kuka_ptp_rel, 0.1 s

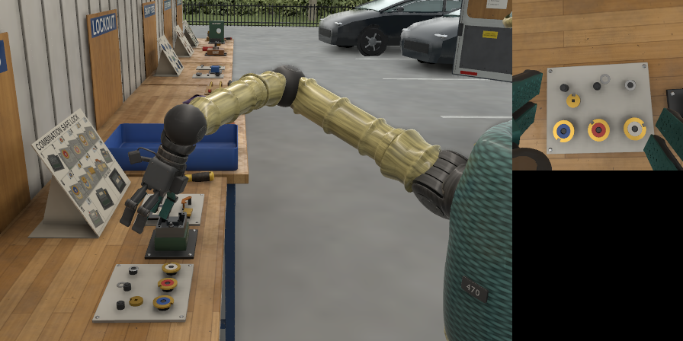R joints -41 113 -131 114 87 76 86, 720 -436 173, 38 -13 -91, -65 -74 -17, 112. Torso joints 546. Base. Camera 961 608 660, -41 -85 -33, -90 43 2

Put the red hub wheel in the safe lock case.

PTP_REL {A1 -0.55, A2 -0.05, A3 0.58, A4 -0.12, A5 0.84, A6 0.58, A7 -1.03}
GRIP(97.9)
